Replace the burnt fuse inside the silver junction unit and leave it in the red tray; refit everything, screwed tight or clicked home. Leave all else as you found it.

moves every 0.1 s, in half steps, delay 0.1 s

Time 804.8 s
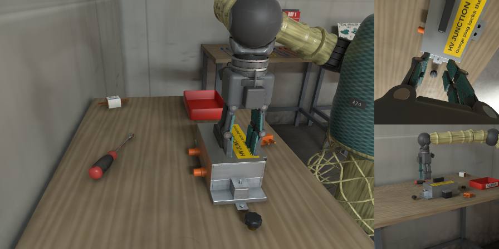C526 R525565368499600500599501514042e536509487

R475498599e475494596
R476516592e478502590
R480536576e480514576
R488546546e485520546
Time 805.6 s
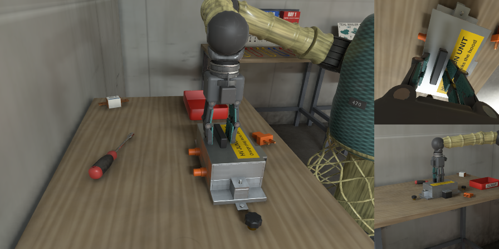C526 R519574392500600500599500514042e528511513

R501500501500500500460
R501500499500500500460
R500500500500500500460
hold
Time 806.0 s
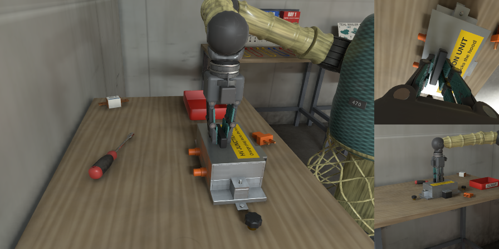C526 R519574393500600500599500514016e528511513

hold
hold
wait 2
R500474500
R505452494
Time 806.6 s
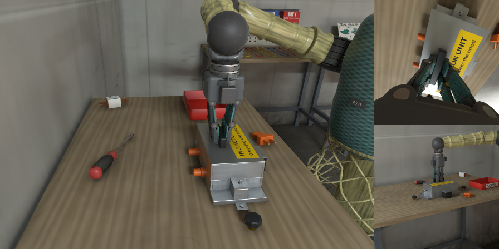C526 R519574393500600500599500514016e528511513

R530442476e513474479
R556450456e516478461
R572470441e518480447
R579484436e519484440
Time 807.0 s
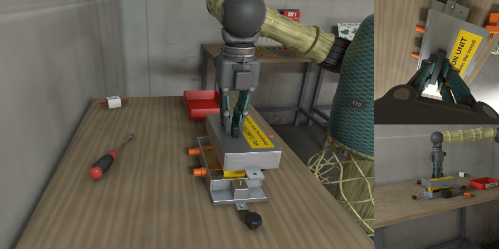C526 R527564386500600500599500514016e531506509

R582494436e519490437
R580500435e522492437
R580506435e524496435
R577516438e522502437
